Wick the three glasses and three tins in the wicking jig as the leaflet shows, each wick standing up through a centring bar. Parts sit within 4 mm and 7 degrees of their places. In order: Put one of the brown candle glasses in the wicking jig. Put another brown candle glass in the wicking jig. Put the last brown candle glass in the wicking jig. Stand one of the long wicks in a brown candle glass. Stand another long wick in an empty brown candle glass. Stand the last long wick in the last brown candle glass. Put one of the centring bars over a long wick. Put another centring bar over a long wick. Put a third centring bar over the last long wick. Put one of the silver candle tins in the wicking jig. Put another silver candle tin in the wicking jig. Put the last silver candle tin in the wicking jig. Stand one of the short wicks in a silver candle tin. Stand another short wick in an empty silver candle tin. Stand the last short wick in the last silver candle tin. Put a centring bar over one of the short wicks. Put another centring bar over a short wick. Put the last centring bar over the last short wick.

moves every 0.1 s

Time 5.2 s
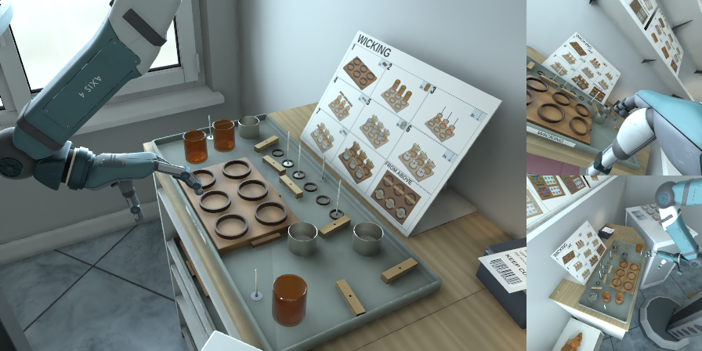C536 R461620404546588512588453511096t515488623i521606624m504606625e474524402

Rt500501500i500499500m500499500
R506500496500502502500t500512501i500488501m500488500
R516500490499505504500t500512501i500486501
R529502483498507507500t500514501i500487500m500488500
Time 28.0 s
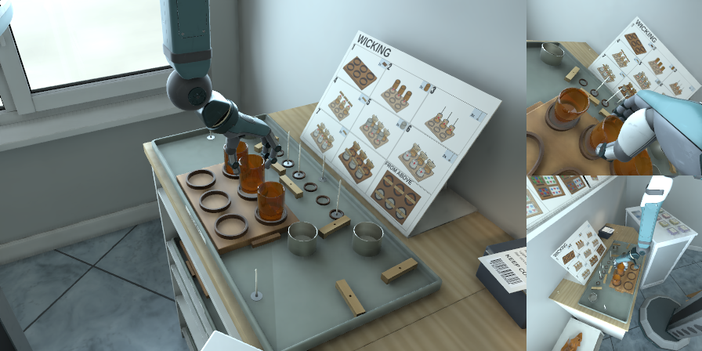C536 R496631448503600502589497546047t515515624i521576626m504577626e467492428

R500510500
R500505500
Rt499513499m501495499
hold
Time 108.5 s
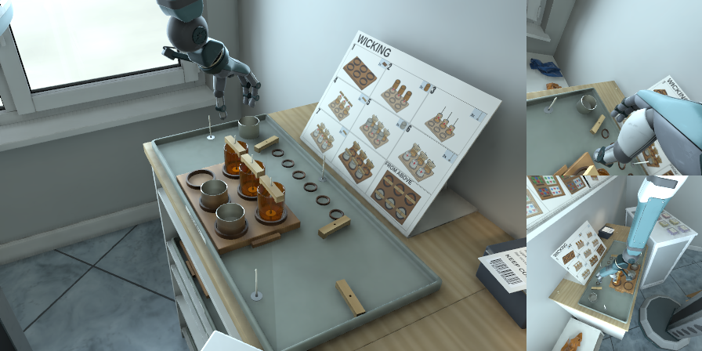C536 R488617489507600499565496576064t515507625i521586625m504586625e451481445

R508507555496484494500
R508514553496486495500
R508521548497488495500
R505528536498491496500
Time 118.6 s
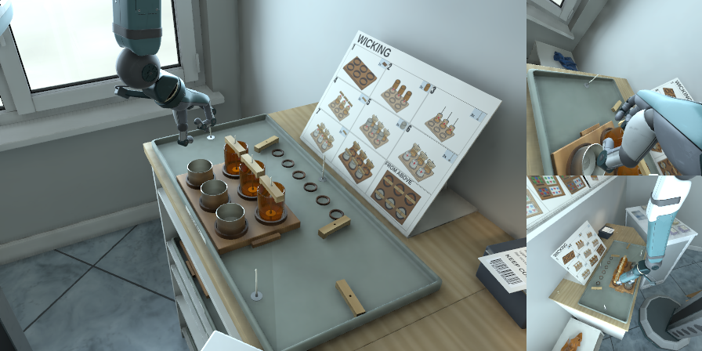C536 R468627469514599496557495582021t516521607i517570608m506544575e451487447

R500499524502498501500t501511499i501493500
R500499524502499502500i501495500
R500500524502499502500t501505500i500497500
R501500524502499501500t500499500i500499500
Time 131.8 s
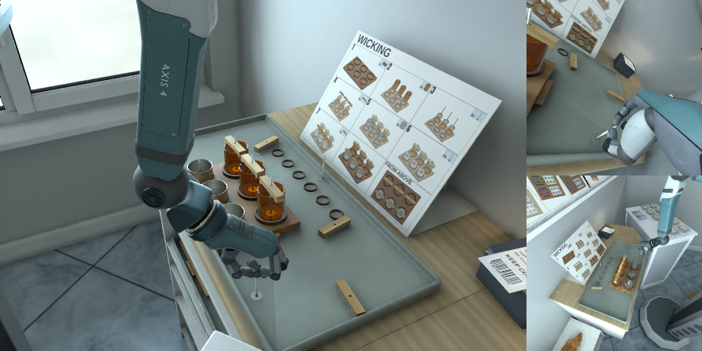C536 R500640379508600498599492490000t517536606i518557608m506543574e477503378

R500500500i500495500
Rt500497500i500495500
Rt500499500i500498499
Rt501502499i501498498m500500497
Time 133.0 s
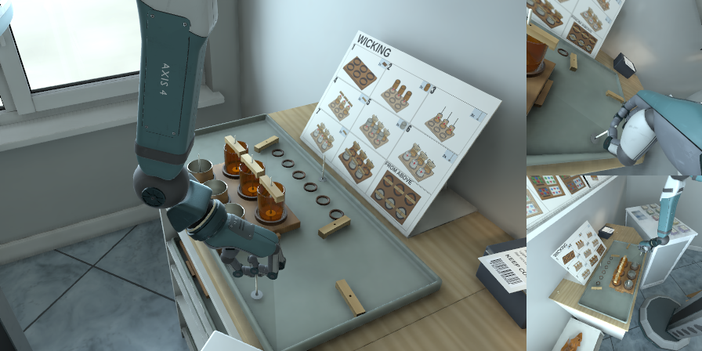C536 R500640379508600498599492490000t518537606i520552607m507544567e477502378

R499474503500499500500
R497463511500497500500i500497499
R493460522500495500500
R488467535500491500500
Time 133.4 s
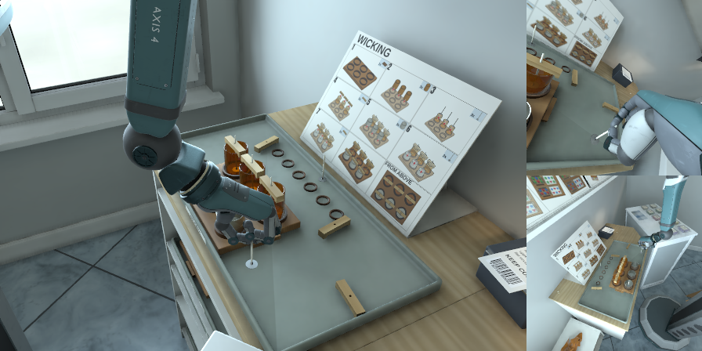C536 R498624385509600499599491495000t518538606i519551608m507544567e476489382

R485478545500488500500
R484490551501487500500
R484498552501486500500
R485503548501487500500
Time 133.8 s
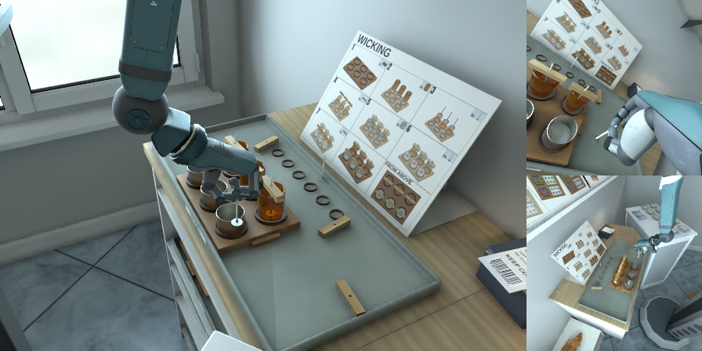C536 R491620406509600500598491515000t518538606i519551608m507544567e474483397

R486506541501489500500
R490508530501492500500
R494509520500495500500
R497506510500497500500
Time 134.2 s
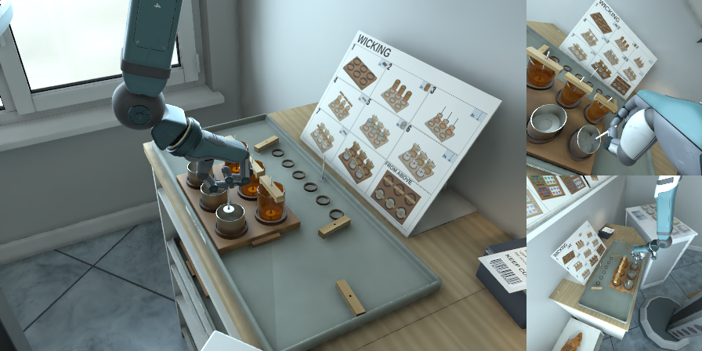C536 R488623416509600502596491525000t518538606i519551608m507544567e473487408

R499502504
hold
hold
hold
R500510502500499499500
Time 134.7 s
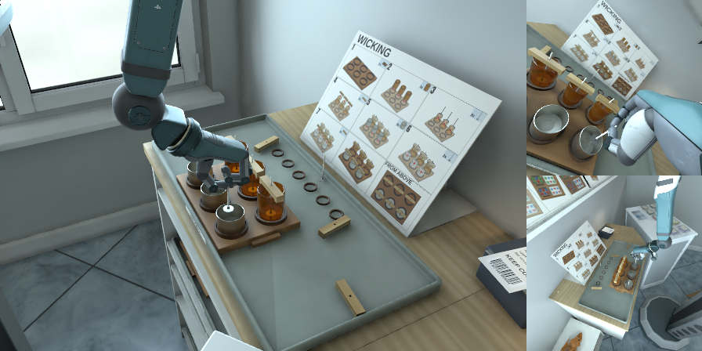C536 R487624417509600502596491526000t518538606i519551608m507544567e473488409

R501520503500498497500
R500524502
R500521501500499499500
R500515500
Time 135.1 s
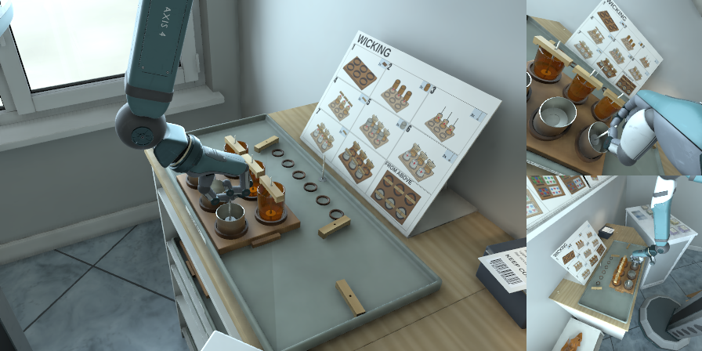C536 R488633418511599502595488528000t518538606i519551608m507544567e474498410

R500510500
hold
hold
R500500499
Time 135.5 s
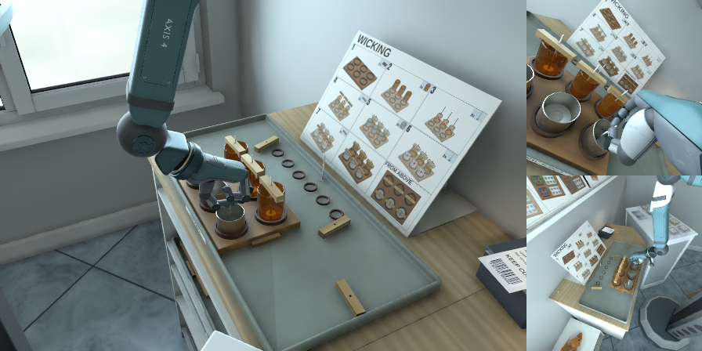C536 R488635418512599502595488528000t518538606i519551608m507544567e474500411

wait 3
Rt500501500i500498499
Rt500501500i500499500
Rt500498500i500502500
Rt500495501i499504500
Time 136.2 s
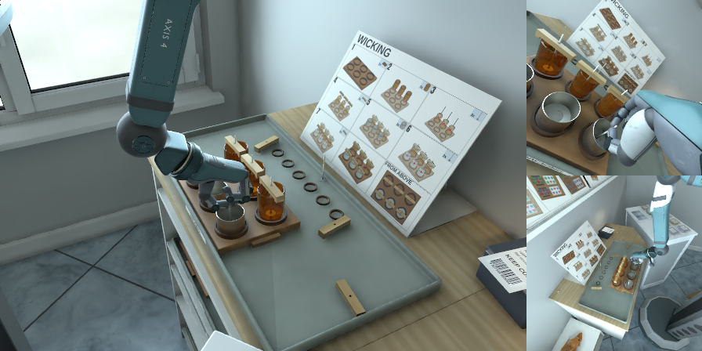C536 R488635418512599502595488528000t517536606i519553608m507544567e474500410

Rt500492500i499511499m500500502
Rt500494500i499509500
Rt500499500m500500502
Rt500502500i500501500m500499505
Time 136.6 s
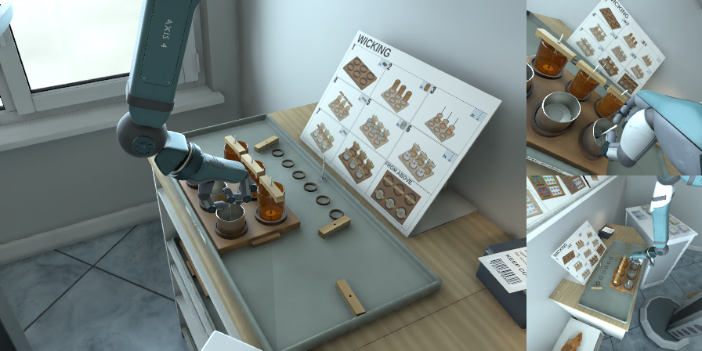C536 R488636418512599502595488528007t517531607i518562608m507544569e474500410

hold
Rm500500504
R500499500
hold
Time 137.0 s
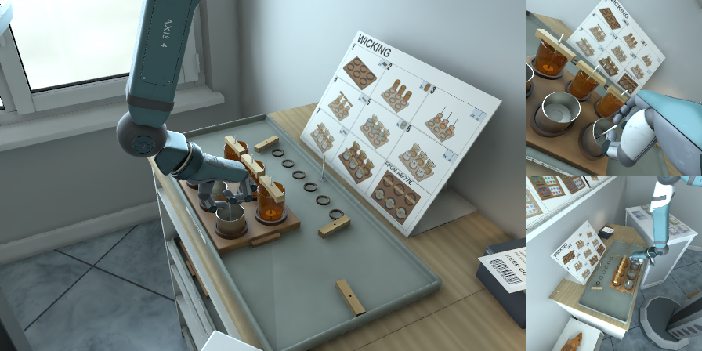C536 R488635418512599502595488528006t517532606i518562608m507544574e474500410

R501493500
R501481501
R509473508500498500500
R522474520500496500500
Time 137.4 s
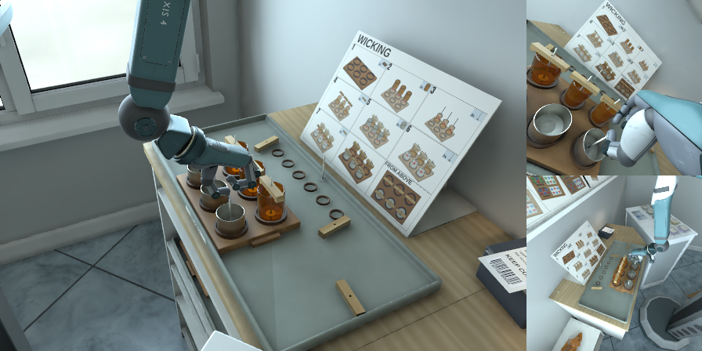C536 R491627420512599502595488529006t517532606i518562608m507544574e473493411

R534481530500495501500
R540488536500495501500
R542493538500495501500
R541497539500495501500
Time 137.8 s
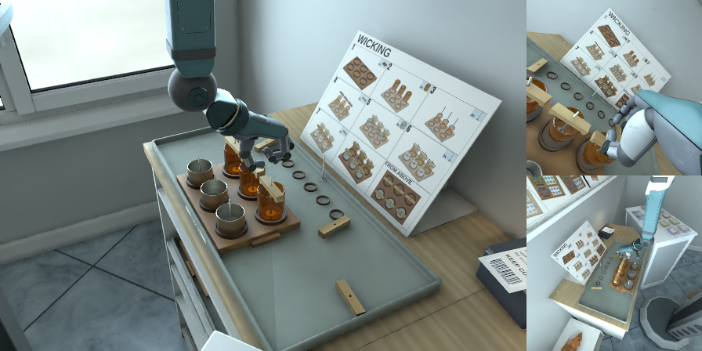C536 R507623435510599503593490536006t517532606i518562608m507544574e470485417

R541499539501496501500
R542500539501497501500
R542503538500497501500
R541507538500497500500
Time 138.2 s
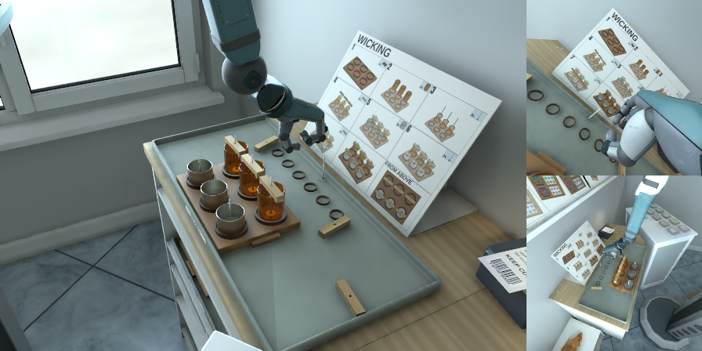C536 R525624452508600503591491541006t517532606i518562608m507544574e469490422

R536513534500497500500
R530519528500498500500
R520522519
R510520510
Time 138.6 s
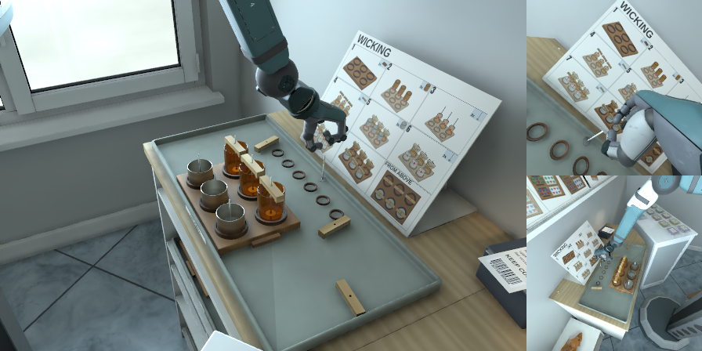C536 R536632462507600503590492544006t517532606i518562608m507544574e469504425

R503514503
R501507500
R500502499500500499500
R500500500
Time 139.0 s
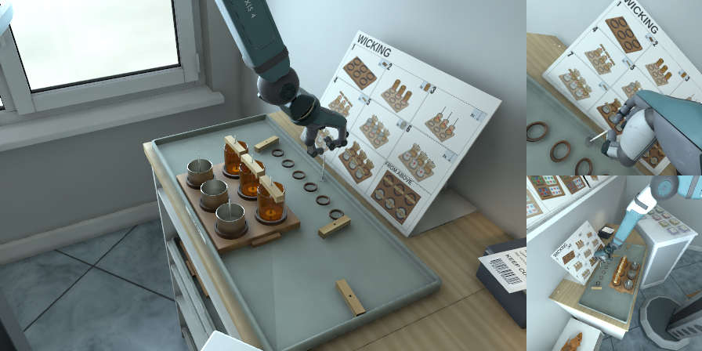C536 R537634463508600504590491544006t517532606i518562608m507544574e469508425

hold
hold
hold
R500507500500500500500
R500514501
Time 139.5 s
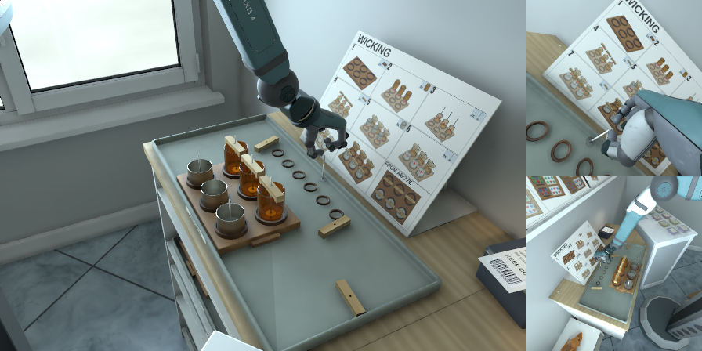C536 R537636463508600504590491544006t517532606i518562608m507544574e469509425

R500515501
R500511500
R499506500
R500502500
